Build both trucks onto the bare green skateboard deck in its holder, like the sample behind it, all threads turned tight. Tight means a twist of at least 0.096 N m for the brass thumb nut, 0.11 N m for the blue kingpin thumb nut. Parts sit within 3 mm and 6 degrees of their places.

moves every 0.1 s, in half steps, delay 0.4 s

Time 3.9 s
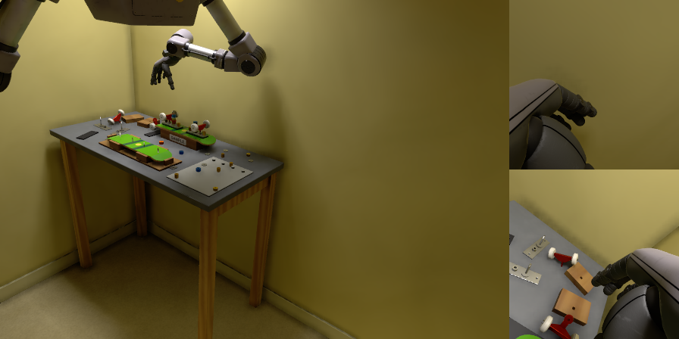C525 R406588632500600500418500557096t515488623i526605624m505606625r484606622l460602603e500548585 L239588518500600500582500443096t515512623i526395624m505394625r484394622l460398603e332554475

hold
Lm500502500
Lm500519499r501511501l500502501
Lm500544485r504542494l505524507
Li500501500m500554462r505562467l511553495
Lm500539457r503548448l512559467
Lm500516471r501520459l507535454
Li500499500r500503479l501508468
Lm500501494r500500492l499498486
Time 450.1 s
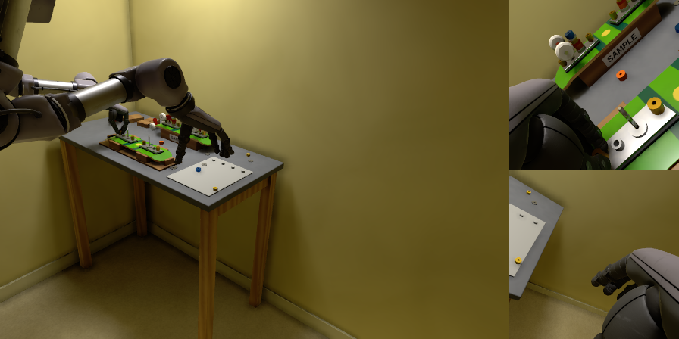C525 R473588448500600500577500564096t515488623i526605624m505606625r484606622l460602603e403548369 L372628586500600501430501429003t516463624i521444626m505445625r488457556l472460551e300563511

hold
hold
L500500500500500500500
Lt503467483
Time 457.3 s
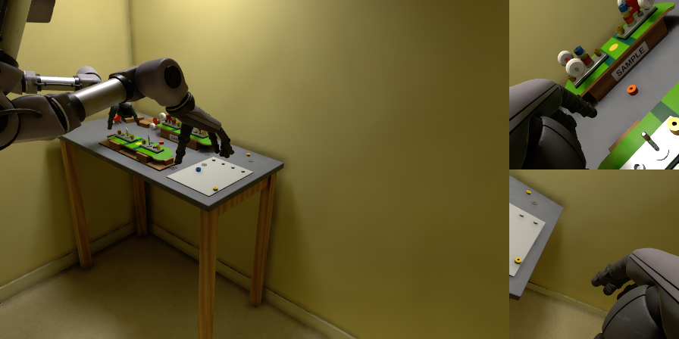C525 R473588448500600500577500564096t515488623i526605624m505606625r484606622l460602603e403548369 L375622591502600504428504431071t515512623i526396625m505456574r489460566l473463560e301563515

L534492503498502501500t500489502i499506501
L557482508498504501500t500487501i499509500
L573474512498506501500t500488497i499510500
L579468515498506501500t500490492i499509497
L579468515498504501500t500490488i499510493
L575470516498504501500t500491487i499510488
L563476512498504501500t500490491i499509487
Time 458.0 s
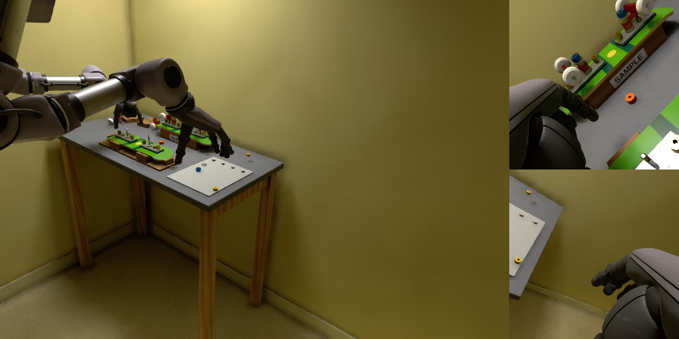C525 R472588448500600500577500564096t515488623i526605624m505606625r484606622l460602603e403548369 L383620592501600504427503432054t515499624i525405626m505456574r489460566l473463560e311566516

L537484508t500490496i499509492
Lt500497499i499509496
Lt501497500i500503499
Lt501497500i500504500
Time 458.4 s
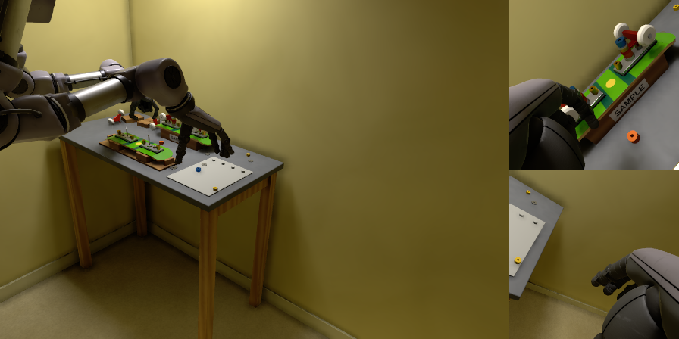C525 R473588448500600500577500564096t515488623i526605624m505606625r484606622l460602603e403548369 L397614594501600503425502434035t515487612i524418618m505456574r489460566l473463560e324568518

Lt501498499i500502499
L500500500t500492498i499509497m500500497r500499498l500500498
Lt499500500i500501500m500501500r500499500l500500499
Lt500498500i500503500m500501500r500500499 B503495500
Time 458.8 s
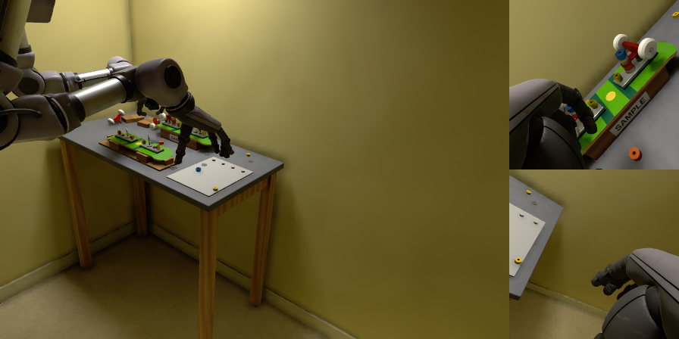C525 R472588448500600500577500564096t515488623i526605624m505606625r484606622l460602603e403548369 L402612595500600502424502435022t515479608i523428609m505456574r489460566l473463560e329569519

Lt500503501i500497502m500500502r500500501l500500501 B508486500
Lm500499501 B515475500
Lr500500501 B521465499
B525457499
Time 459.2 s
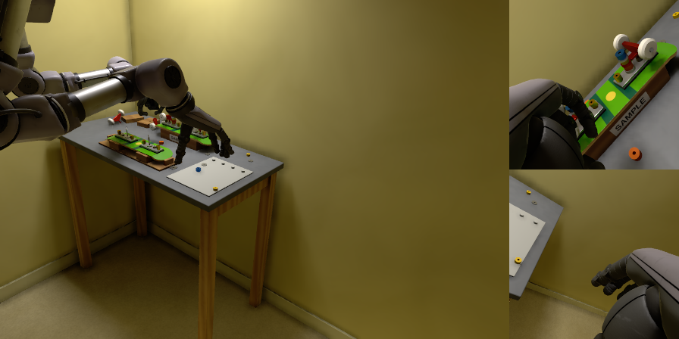C525 R473588448500600500577500564096t515488623i526605624m505606625r484606622l460602603e403548369 L402612595500600502424502435013t516473607i523434608m505457573r489459565l473463558e329569519

B529449499
B532444499
B535440499
B536438499
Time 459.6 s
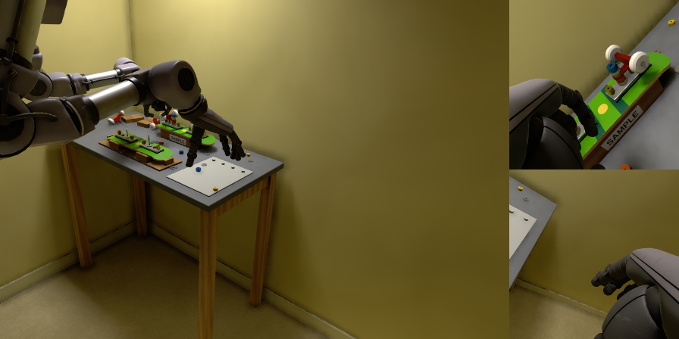C525 R482588445500600500577500564096t515488623i526605624m505606625r484606622l460602603e412548366 L411612592500600502424502435017t516476608i523431610m505456575r489460566l473463559e338569516

B535439499
B534442499
B532446499
B528453500
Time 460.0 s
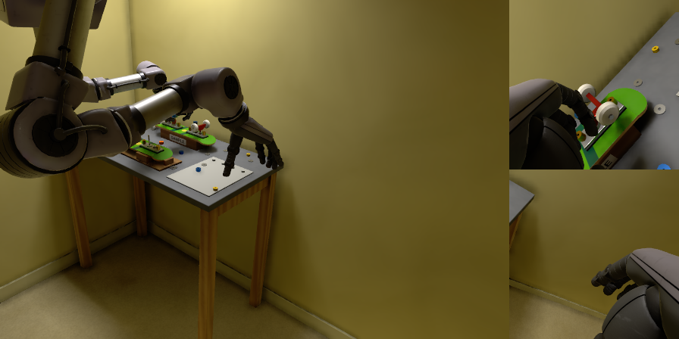C525 R509588434500600500577500564096t515488623i526605624m505606625r484606622l460602603e443548354 L439612582501600502424502435017t516476608i523431610m505456575r489460566l473463559e369569504

B523459500
B517469499
B512479499
B506490500
